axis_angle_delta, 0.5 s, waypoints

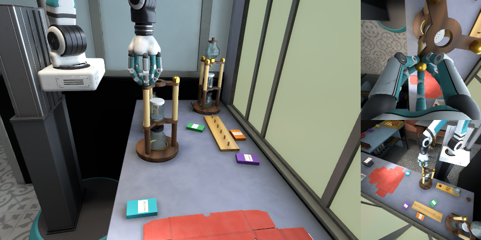R 360 -254 335, 0 0 -100, 58 -81 0, 21, tips 0 -19 146, 18 -6 146, 11 14 147, -11 15 145, -17 -6 146. Base. Camera 326 -981 531, 20 88 -43, 98 -20 4

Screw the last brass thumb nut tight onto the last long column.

position: -0.1 0.1 0.0; rotation: 0.00 0.00 -1.00 61.1; gripper: 0.7; thumb: 0.0 1.5 -0.8; index: -1.8 0.7 -1.1; middle: -1.3 -1.9 -1.3; ring: 0.9 -1.7 -1.1; little: 2.1 0.5 -1.2
base: 0.0 0.0 0.0
